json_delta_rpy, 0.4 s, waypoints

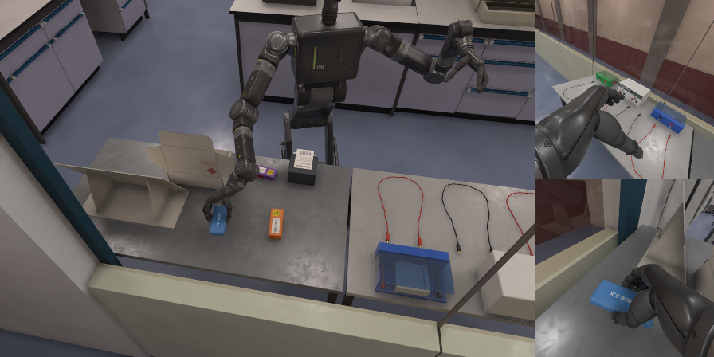R 639 -534 84, 49 -11 -87, -14 -99 5, 52, tips 15 12 125, 20 79 125, 4 79 125, -12 78 122, -27 88 109. L 407 410 433, 56 -53 -64, -76 -64 -13, 96, tips 15 12 123, 21 -106 124, 4 -106 125, -13 -107 122, -28 -104 102. Base. Camera 1445 -422 1236, -65 7 -76, 12 99 -2

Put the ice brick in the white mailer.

{"right": {"position": {"x": 1.0, "y": 0.6, "z": 105.0}, "rotation": {"roll": 0.1, "pitch": 0.0, "yaw": -0.4}, "grip": 0.40, "thumb": {"thumb_x": 1.9, "thumb_y": 33.6, "thumb_z": -7.5}, "index": {"index_x": -0.3, "index_y": -20.0, "index_z": -3.9}, "middle": {"middle_x": 0.4, "middle_y": -11.7, "middle_z": -3.0}, "ring": {"ring_x": 0.1, "ring_y": -3.0, "ring_z": -0.4}, "little": {"little_x": 0.0, "little_y": -2.0, "little_z": 0.0}}, "left": {"position": {"x": -0.5, "y": 0.8, "z": -0.3}, "rotation": {"roll": 0.1, "pitch": -0.1, "yaw": 0.0}}, "base": {"forward": 0.4, "left": 0.2, "turn_left": 0.0}}
